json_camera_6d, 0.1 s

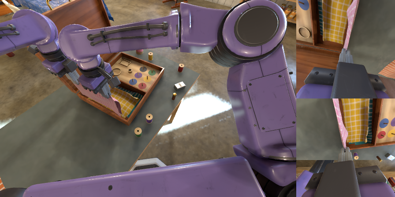R -160 -18 467, 0 53 84, 45 -75 48, 2. L -295 -74 503, 0 54 84, -45 76 -48, 2. Base. Camera 583, 0 -54 -84
{"right": {"position": [-0.160, -0.018, 0.467], "rotation": [-0.894, -0.380, 0.237, 0.448, -0.754, 0.479], "gripper": 0.002}, "left": {"position": [-0.295, -0.074, 0.503], "rotation": [0.895, 0.374, -0.243, -0.446, 0.756, -0.480], "gripper": 0.002}, "base": [0.000, 0.000, 0.000]}

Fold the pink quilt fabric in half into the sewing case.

{"right": {"position": [-0.160, -0.018, 0.467], "rotation": [-0.894, -0.381, 0.238, 0.449, -0.754, 0.479], "gripper": 0.003}, "left": {"position": [-0.295, -0.074, 0.503], "rotation": [0.895, 0.375, -0.243, -0.447, 0.755, -0.479], "gripper": 0.003}, "base": [0.000, 0.000, -0.001]}
